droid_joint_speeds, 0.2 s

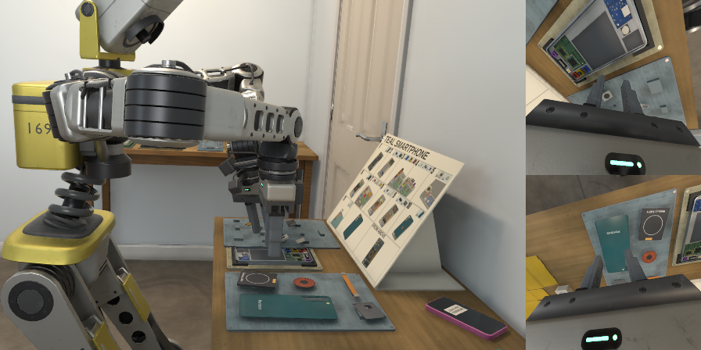R joints 102 57 -106 121 -87 82 -121, 374 -217 126, 0 0 -100, -6 100 0, 40. L joints 101 26 -122 122 -111 64 -30, 373 83 50, 24 0 -97, -73 66 -18, 30. Torso joints 394. Base. Camera 308 -992 423, 5 97 -22, 100 -4 5

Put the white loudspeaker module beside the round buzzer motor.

[0.00, 0.00, 0.00, 0.00, -0.01, 0.00, 0.00, 0.64, 0.16, 0.16, -0.37, 0.12, -0.59, -0.17, -1.09, 0.73, 0.002, 0.000, 0.000, 0.00]
